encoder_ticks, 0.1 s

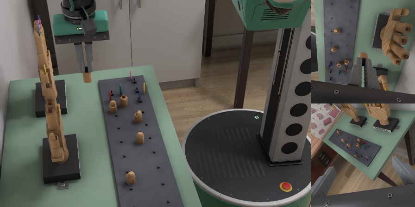R joints 89 44 -74 134 -104 50 -125, 457 8 261, 31 77 -55, 75 -56 -36, 110. L joints -37 126 34 88 119 -83 -69, 591 475 240, 0 0 -100, 100 7 0, 6. Torso joints 549. Base. Camera 515 1314 787, -7 -78 -62, -100 9 0
3062,2552,1204,3568,859,2612,621,110,1624,3481,2439,3044,3398,1101,1267,6,549,0,0,2048

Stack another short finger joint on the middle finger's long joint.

3062,2552,1204,3568,860,2612,621,110,1569,3526,2456,2902,3423,1075,1196,0,549,0,0,2048
